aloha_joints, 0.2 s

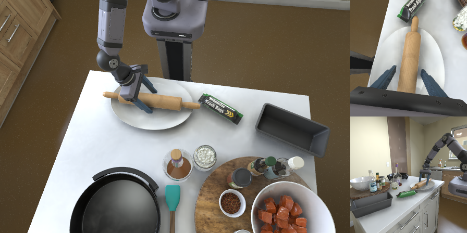R joints 14 30 108 27 50 -123, 458 0 34, 1 36 -93, 100 0 1, 86. Torso joints 849. Camera 823 201 807, -37 -11 -92, -16 99 -5
[0.242, 0.531, 1.883, 0.476, 0.872, -2.146, 0.67, 0.849]

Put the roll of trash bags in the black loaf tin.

[0.242, 0.492, 1.875, 0.459, 0.913, -2.118, 0.67, 0.849]
